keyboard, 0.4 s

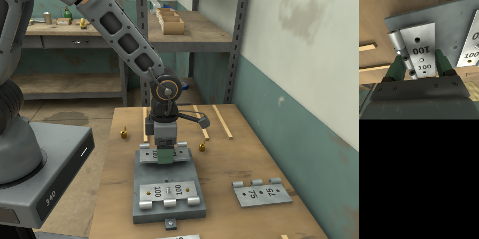R -28 406 510, -1 100 -1, 13 -1 -99, 68. Base. Camera 1319, 2 52 85, 100 -3 0

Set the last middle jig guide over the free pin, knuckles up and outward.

> f17 x11
